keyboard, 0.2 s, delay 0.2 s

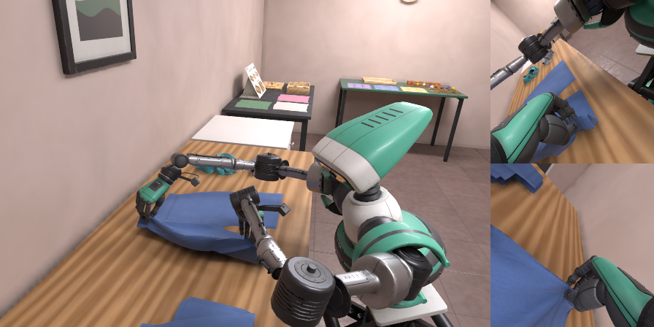R -306 660 1067, -25 97 5, -55 -11 -83, 0, tips 16 37 124, 22 53 125, 2 49 126, -12 47 122, -28 49 109. L 50 634 912, -1 100 0, -22 0 -98, 0, tips 15 -47 121, 21 -62 124, 5 -59 125, -12 -58 122, -28 -59 109. Base. Camera 1540, 1 39 92, 100 -3 0

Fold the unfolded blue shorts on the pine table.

-
